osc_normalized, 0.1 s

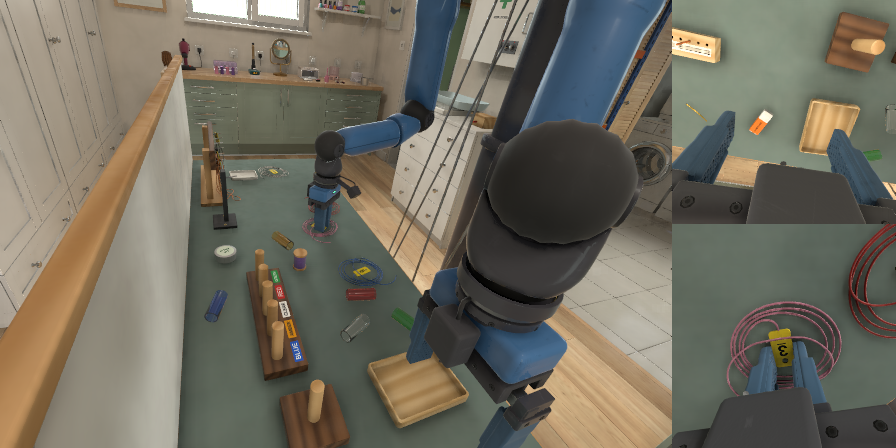R 343 -131 12, 0 0 -100, -72 -69 0, 20. L 432 469 188, 0 0 -100, 0 -100 0, 94. Base. Camera 633 591 477, -36 -78 -51, -93 36 11

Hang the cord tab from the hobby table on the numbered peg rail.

[-0.001, 0.000, 0.056, 0.000, 0.000, 0.000, 1.00, 0.000, 0.000, 0.000, 0.000, 0.000, 0.000, -1.00, 0.000, 0.000, 0.000]
